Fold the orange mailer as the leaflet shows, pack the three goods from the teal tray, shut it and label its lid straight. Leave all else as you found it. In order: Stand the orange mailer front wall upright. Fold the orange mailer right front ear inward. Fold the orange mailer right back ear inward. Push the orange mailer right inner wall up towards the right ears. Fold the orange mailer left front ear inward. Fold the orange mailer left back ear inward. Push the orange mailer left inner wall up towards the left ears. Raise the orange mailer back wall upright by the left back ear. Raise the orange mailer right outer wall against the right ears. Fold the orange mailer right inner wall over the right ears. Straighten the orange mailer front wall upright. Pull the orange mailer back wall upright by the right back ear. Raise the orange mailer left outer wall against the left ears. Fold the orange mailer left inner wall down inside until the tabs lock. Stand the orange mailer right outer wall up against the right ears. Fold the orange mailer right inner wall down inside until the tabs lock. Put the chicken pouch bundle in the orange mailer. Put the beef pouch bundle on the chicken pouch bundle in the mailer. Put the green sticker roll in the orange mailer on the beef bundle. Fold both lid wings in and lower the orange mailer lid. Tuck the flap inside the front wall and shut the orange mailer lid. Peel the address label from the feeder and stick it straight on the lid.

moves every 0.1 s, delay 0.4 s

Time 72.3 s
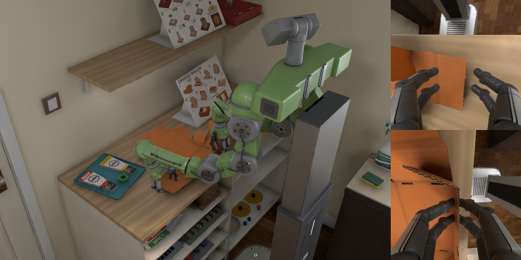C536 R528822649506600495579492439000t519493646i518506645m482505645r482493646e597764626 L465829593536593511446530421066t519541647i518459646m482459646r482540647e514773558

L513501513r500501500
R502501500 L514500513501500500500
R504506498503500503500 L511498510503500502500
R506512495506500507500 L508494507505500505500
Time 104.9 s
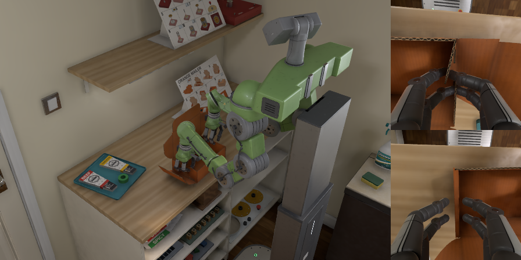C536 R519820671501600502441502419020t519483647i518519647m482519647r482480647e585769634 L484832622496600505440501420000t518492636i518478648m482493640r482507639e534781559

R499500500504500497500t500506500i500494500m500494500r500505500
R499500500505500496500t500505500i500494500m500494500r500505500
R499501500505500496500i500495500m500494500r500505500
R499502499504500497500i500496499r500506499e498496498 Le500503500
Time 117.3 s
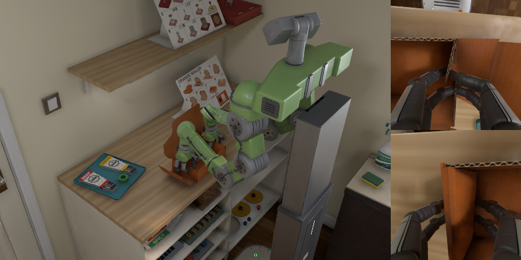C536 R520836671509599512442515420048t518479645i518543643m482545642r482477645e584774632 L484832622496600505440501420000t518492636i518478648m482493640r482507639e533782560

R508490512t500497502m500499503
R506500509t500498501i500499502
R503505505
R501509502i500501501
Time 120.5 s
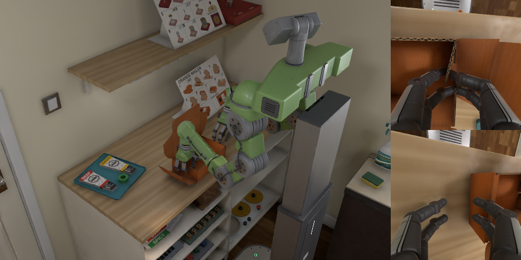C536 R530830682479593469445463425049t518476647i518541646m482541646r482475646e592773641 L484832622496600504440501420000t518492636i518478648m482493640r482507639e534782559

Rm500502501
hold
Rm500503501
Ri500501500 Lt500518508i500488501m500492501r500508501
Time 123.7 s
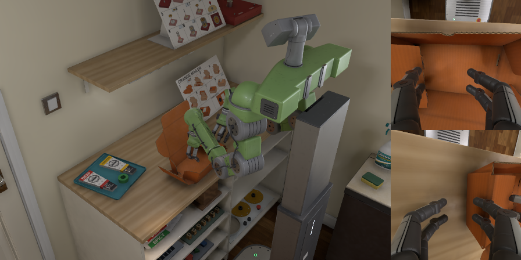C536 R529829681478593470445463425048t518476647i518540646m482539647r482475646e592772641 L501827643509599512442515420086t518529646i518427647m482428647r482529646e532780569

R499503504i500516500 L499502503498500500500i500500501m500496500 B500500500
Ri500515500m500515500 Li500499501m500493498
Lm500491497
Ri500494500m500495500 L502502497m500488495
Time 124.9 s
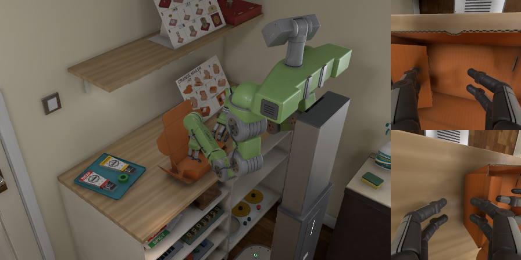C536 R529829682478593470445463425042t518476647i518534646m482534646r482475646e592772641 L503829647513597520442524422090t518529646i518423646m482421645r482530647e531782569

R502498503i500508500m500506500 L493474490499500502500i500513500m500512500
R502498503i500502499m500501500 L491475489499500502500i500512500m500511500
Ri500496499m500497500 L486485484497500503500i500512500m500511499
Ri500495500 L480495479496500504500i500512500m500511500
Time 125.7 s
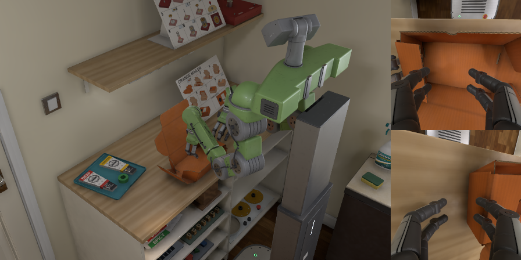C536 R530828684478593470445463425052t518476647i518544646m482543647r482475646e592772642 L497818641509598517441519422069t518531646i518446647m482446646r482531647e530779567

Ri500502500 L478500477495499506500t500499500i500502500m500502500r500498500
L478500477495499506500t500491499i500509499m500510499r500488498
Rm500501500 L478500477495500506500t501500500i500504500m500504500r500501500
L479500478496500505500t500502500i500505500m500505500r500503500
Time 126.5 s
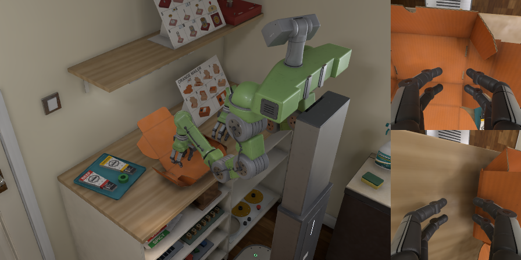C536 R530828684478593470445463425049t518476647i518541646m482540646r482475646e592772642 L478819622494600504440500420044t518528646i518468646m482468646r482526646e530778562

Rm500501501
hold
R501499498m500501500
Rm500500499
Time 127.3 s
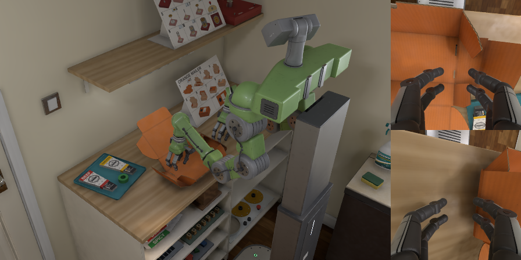C536 R530828684478593470445463425049t518476647i518541646m482541647r482475646e592772642 L475819619492600502440497420046t518531646i518469646m482469646r482530646e530777562

R505502505 L539501483498525504500t500496500i500505500m500505500r500495500
R506503504 L546502479498531504500
R505504502500501500500 L543501481498532504500t500496500i500504500m500505500r500495500
R503506500500502500500 L537502484498532504500t500496500i500504500m500505500r500496500
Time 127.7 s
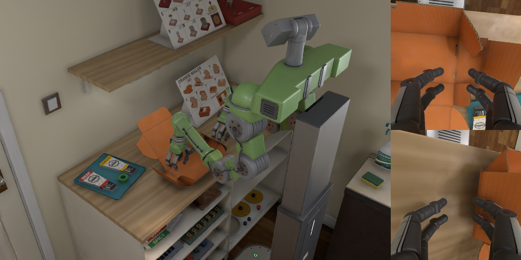C536 R530829684478593470445463425049t518476647i518541646m482541647r482475646e592772642 L478819618491600503435496424045t518531646i518469646m482469646r482530646e532778560

R501507499500503500500 L532502487497532503500t500496500i500504500r500496500
R500509499500504500500 L528503488497532503500t501500500i500501500m500501500r500499500
R500509498500504500500 L525502489498531503500t500495499i500508498m500508498r500491498
L520502491498531504500t500499500i500501500m500501500r500499500e510494477
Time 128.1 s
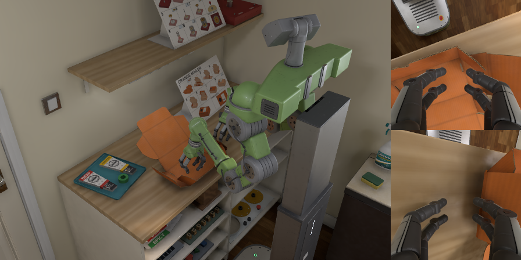C536 R532830685477593470444462426049t518476647i518541646m482541647r482475646e592772642 L495819611486599505409489460035t518525646i518475646m482475646r482524646e544779546

L515502493498531504500t500497500i500505499m500505499r500495499e507494482
L510502496498531504500t500492498i500511497m500511497r500489497e505495486
Re500500500 L506502497498531503500t500500501i500498501m500498501r500503501e504496490
L504501498498531503500
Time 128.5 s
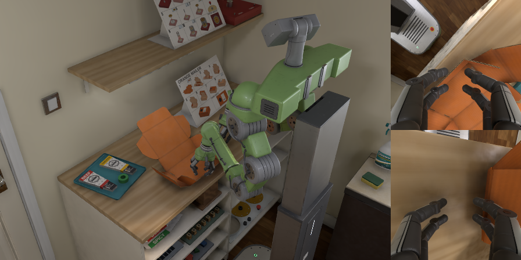C536 R532834685476593471441462429049t518476647i518541646m482541647r482475646e593774642 L505820607484598508401484500026t518522646i518479646m482480646r482519646e549778538

R500500499 L503501499498529504500
L502501499499519503500
L501500499t500501500
L501500499500501500500
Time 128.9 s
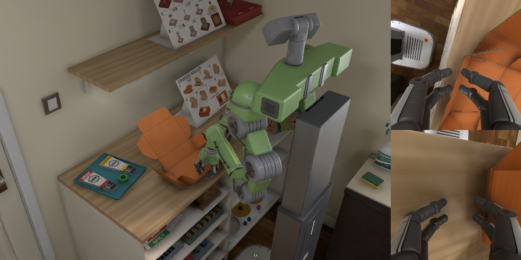C536 R532834685476593471441462429049t518476647i518541646m482541647r482475646e593773641 L509821606484598512415480549023t518520646i518481646m482481646r482518646e552775530

hold
L500501500t500497500i500503500m500503500r500497500
L495509503t500495500i500505500m500505500r500495500
L491518507t500495500m500505500r500495500
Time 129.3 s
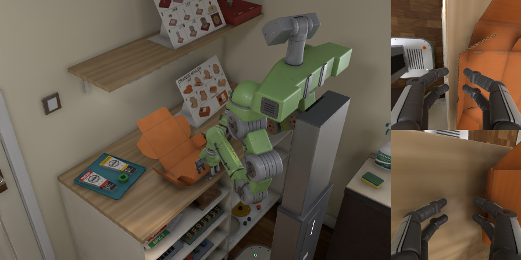C536 R532834685476593471441462429049t518476647i518541646m482541647r482475646e593773641 L509822606483598514425478563028t518522647i518478647m482478647r482522647e552775529

L489521508t500495500i500505500m500505500r500495500
L490519507500500500500t500495500i500505500m500505500r500495500
L494513505t500495500i500505500m500505500r500495500
L497508503t500495500i500505500m500505500r500495500
Lt500495500i500505500m500505500r500495500
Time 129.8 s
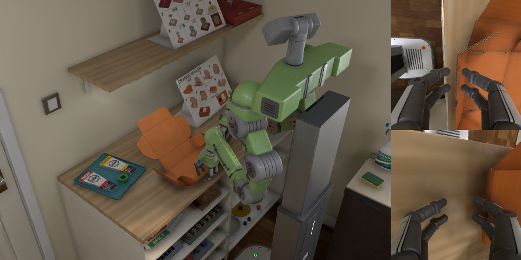C536 R532834685476593471441462429049t518476647i518541646m482541647r482475646e593773641 L506827608483598514425478563018t518517647i518482647m482483647r482517647e551777532

Lt500495500i500505500m500505500r500495500
Lt500495500i500505500m500505500r500495500
Lt500500499i500501500m500501500r500495500
Lt500490495i500514493m500515493r500487493
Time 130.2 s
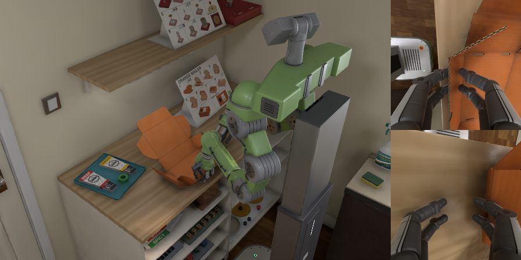C536 R532834685476593471441462429049t518476647i518541646m482541647r482475646e593773641 L504832610484598514425479563008t518511647i518487647m482488647r482512647e550778534

L500500499t500480489i500528484m500528483r500474484
Lt500474484i500537475m500537474r500465475
Lt500476485r500467477
Li500535476
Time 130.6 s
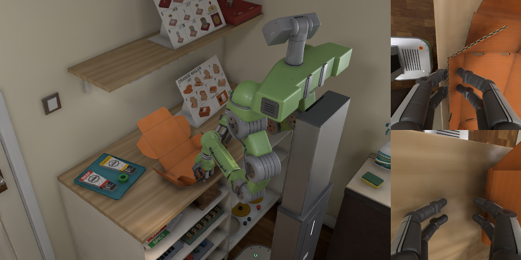C536 R532834685476593471441462429049t518476647i518541646m482541647r482475646e593773641 L504832610484598514425479563002t518508647i518490647m482490648r482508647e550778534

Lt500477486
L501500499500500499500
R500499497 L500500499499500498500
R498499494 L500500500497500496500
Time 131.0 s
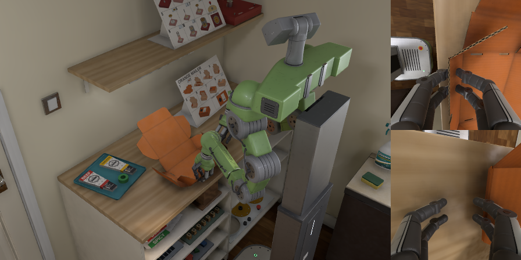C536 R532834685476593471441462429049t518476647i518541646m482541647r482475646e593773641 L504832610483598514425478563000t518505645i518493646m482493646r482506645e550778534

R496496492 L500501500
R495493492 L500501500498500497500
R494493491 L499501501497500496500
R494493491i500501500 L497501502496500495500
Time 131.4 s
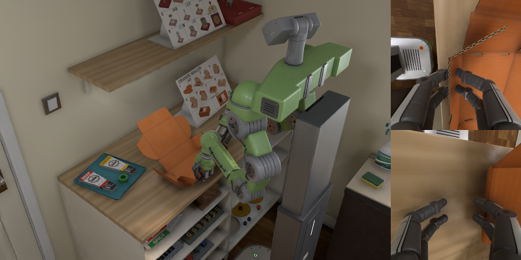C536 R532834684476593471441462429049t518476647i518541646m482541647r482475646e593774641 L504832610485598512425481563000t518505645i518492646m482493646r482506645e550778536

R494494492i500502501 L496500503494500493500
R494496493m500501501 L495500504492500490500
R495497495 L492499506490500488500
R497498496 L491499507489500487500
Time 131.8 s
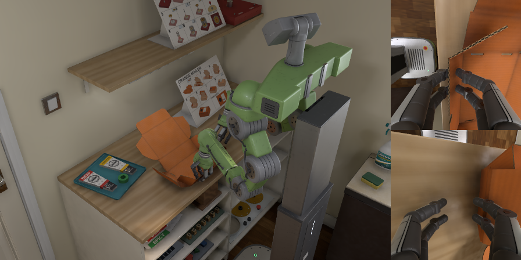C536 R530831681476593471441462429049t518476647i518541646m482541646r482475646e593773640 L503831611489599509424486564000t518505645i518492646m482492646r482506645e548778538

Ri500501499 L492500507490500488500
Rm500499499 L493501506491500489500
Ri500500498m500499498 L494501505490500488500
L495502504489500487500
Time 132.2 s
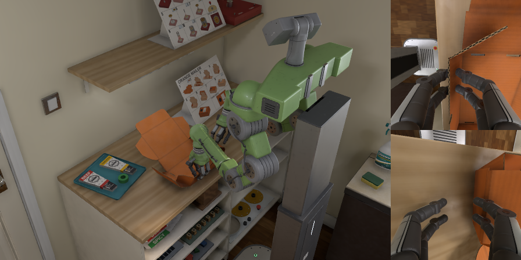C536 R528830679476593471441462429050t518476647i518541647m482541647r482475646e593773639 L501831612503600497423504564000t518505645i518492646m482492646r482506645e543776548

Rm500501500 L497502502492500490500t500478487i500536475r500468479
Ri500502501 L500501499495500494500
Ri500503502m500501501
Ri500501502m500501501 L502501498499500498500
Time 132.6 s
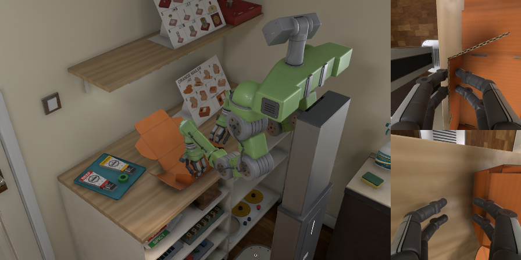C536 R528830678476593471441462429048t518476647i518540645m482540646r482475646e593773638 L499830615522596482426528561000t518505645i518492646m482492646r482506645e531770564

Ri500501502
Ri500500501
R500497500501500499500t500495500i500497499m500497500r500495500
R503481502505500498500i500492499m500492500
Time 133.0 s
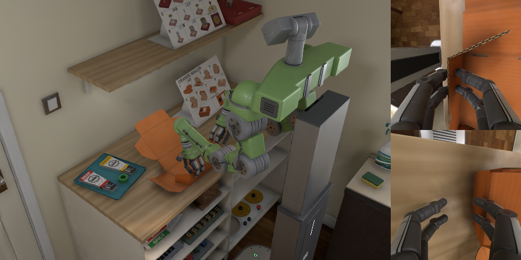C536 R528830679476593471441462429050t518476647i518541647m482541647r482475646e593773638 L498830615527594478428535560000t518505645i518492646m482492646r482506645e528768567

R504463504509501497500t500497500i500499499m500499500r500497500
R495452498511501496500t500503499i500496499m500496499r500505499
R483451491512501495500t500508498i500492498m500492498r500511497
R474461484511500495500t500510497i500488497m500487497r500514496
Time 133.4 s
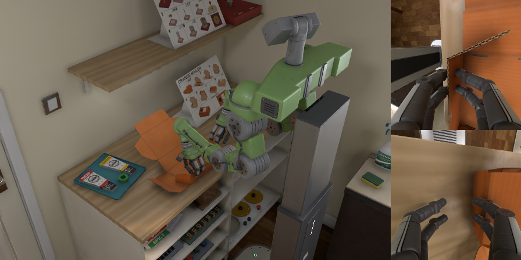C536 R528827679477594473440465428050t518472647i518538647m482538647r482472646e593772638 L498830615527594478428535560000t518505645i518492646m482492646r482506645e528768567

R468475481511500496500t500495501i500497501m500497501r500494501
R464488478510501497500t500492502i500500502m500500502
R462496474510501497500
R460500470509501497500
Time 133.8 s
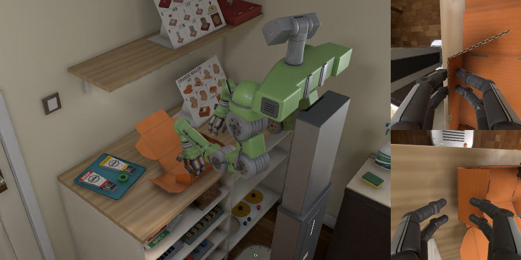C536 R523809677482598490438481424035t518479645i518530645m482530645r482481644e591767636 L499830615527594478428535560000t518505645i518492646m482492646r482506645e528768567

R461502469508500497500m500499500
R474501479505500499500
R490500491502500500500 Lt500479488i500536474m500537474
hold
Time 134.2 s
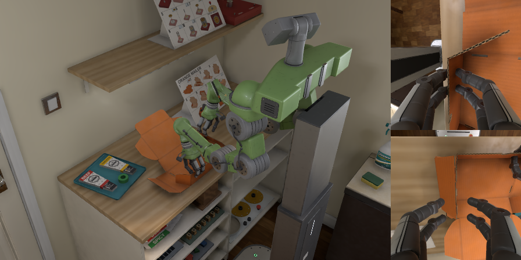C536 R507806667488599504436495423043t518471647i518530647m482530647r482471646e582766633 L499830615527594478428535560000t518505645i518492646m482492646r482506645e528768567

hold
hold
hold
R501500500
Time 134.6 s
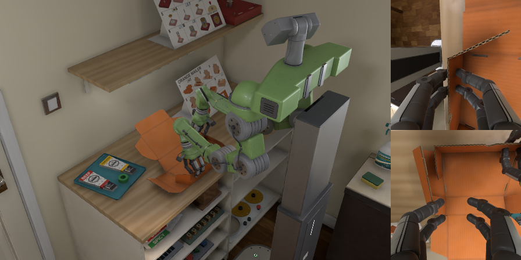C536 R500806661489599509436500423043t518471647i518530647m482530647r482471646e577766632 L498830615527594478428535560000t518505645i518492646m482492646r482506645e528768567

R502500501
hold
hold
hold
R496509497
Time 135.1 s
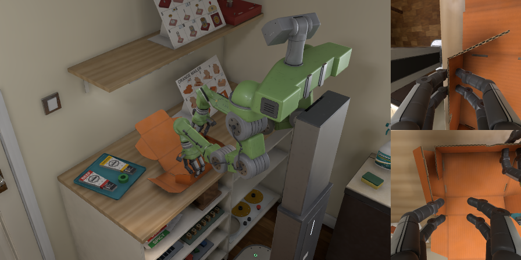C536 R500806662489599509436500423043t518471647i518530647m482530647r482471646e578766632 L498830615527594478428535560000t518505645i518492646m482492646r482506645e528768567

R491518496501500501500
R491522500
R495520506
R503513515
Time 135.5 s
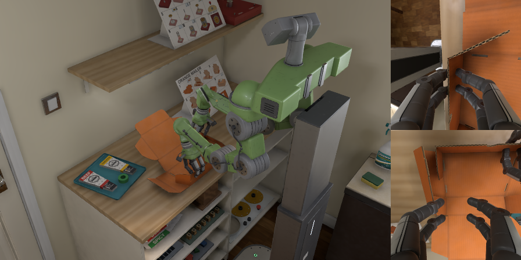C536 R500808661489599509436500423043t518471647i518530647m482530647r482471646e577766632 L498830615527594478428535560000t518505645i518492646m482492646r482506645e528768567

R511505523
R515500527
R517500529
R516500528
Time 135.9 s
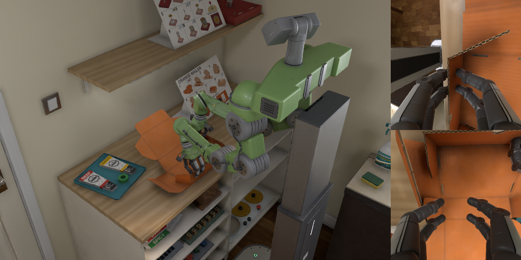C536 R498816664488599510436500423043t518471647i518530647m482530647r482471646e576769633 L498830615527594478428535560000t518505645i518492646m482492646r482506645e528768567

R514502525
R510508518
R506515511
R502517504t500499500
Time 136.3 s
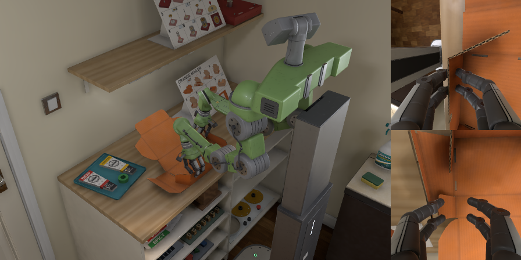C536 R504816676488599509436499423043t518471647i518530647m482529647r482471646e579770636 L498830615527594478428535560000t518505645i518492646m482492646r482506645e528768567

R500516499 Li500537473r500468479
R500510498
hold
hold
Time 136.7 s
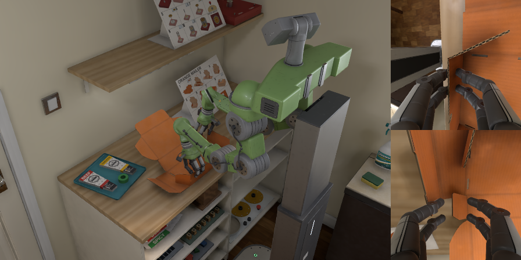C536 R506822682488599509436500423043t518471647i518530647m482529647r482471646e580771638 L498830615527594478428535560000t518505645i518492646m482492646r482506645e528768567

hold
Rt500495500i500501500m500492501r500506502
Rm500485496r500515496
Rt500494500m500485496r500515496 Lt500480489m500537473
Rt500495500m500486496r500514496
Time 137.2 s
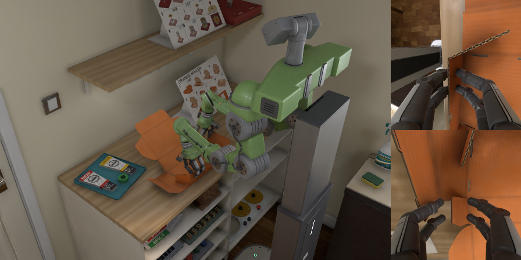C536 R506824681488599510436500423044t518470647i518530647m482529647r482471646e580772637 L498830615527594478428535560000t518505645i518492646m482492646r482506645e528768567

Rt501495500m500486495r500514495
Rt501498500m500487494r500513494
Rt501501500m500487493r500513493
Rt500504500r500513493
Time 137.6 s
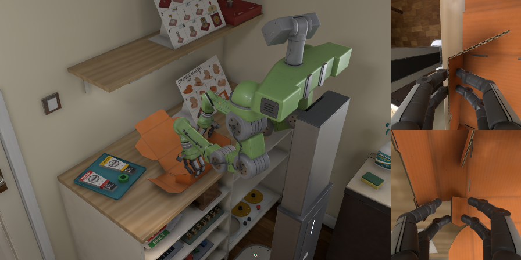C536 R506824681488599510436500423051t518464647i518531647m482514644r482486643e580772637 L498830615527594478428535560000t518505645i518492646m482492646r482506645e528768567

Rr500513493
hold
hold
R502498498500501499500 L501502499500499500500
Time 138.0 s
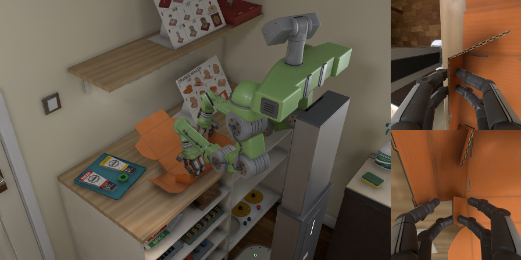C536 R506824681488599509436500423052t519463647i518531647m482510642r482491641e580772637 L498830615527594478428535560000t518505645i518493646m482492646r482506645e528768567

R503497496 L501502499501499501500
R506497494 L504502501502498502500
R509496493499500499500 L507502503503497503500r500469480
R512496493 L510502506503497504500
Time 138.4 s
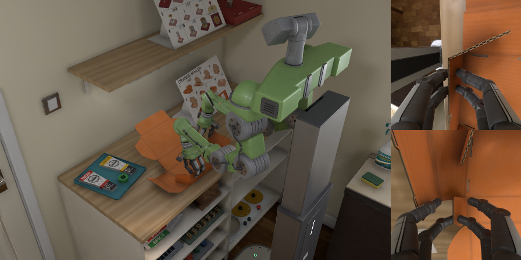C536 R506824681488599509436500423049t519466647i518531647m482510642r482492641e580772637 L499830615527594478428535560000t518506645i518493646m482492646r482506645e528768567

R513498494499500499500 L511502508503497504500
R514499496499501498500 L512502509503497504500
R515500497 L512502509504498504500
R514501497499500499500 L511502508504499503500
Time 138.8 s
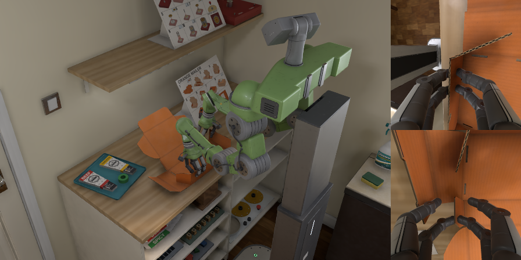C536 R509823678489599508436500423049t519466647i518531647m482509642r482493640e583772636 L500830617522596482425529560000t518506645i518493645m482492646r482505645e531770565

R511502496499500499500 L509502506503499503500i500535474r500471481
R506501497 L506502503
hold
R501499500
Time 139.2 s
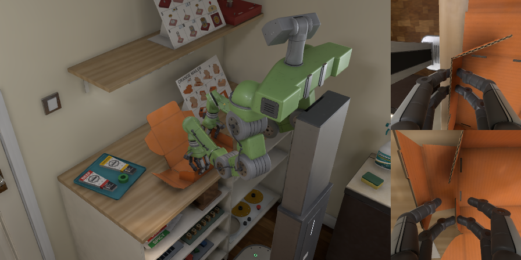C536 R515823677491599507436500423049t519466647i518531647m482508641r482493640e586773634 L504830621517598487423521560000t518507646i518494645m482492646r482505645e534773563

hold
R501499499
R503500498500501500500
R505502496500502500500
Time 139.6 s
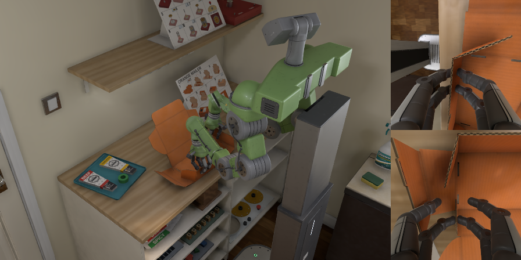C536 R516824676492599507436500424049t519466647i518531647m482508641r482493640e587773634 L506830621514598488422519560000t518507646i518494645m482492646r482505645e535774562

R508504496499502499500
R510505495
R511507495499500498500
R510508494498500498500
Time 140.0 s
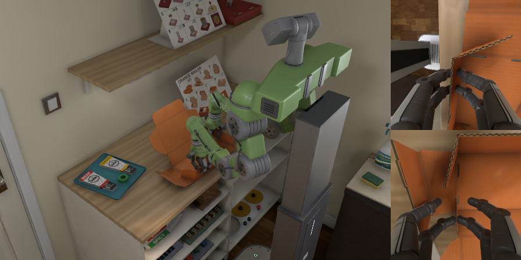C536 R517824676492599507434500424049t519466647i518531647m482508641r482493640e588773633 L506830621515598488422519560000t518507646i518494645m482492646r482505645e535774562

R509509493 Lt500478488i500534476r500471482
R507509493499500499500
R505508493499500498500
R503508493
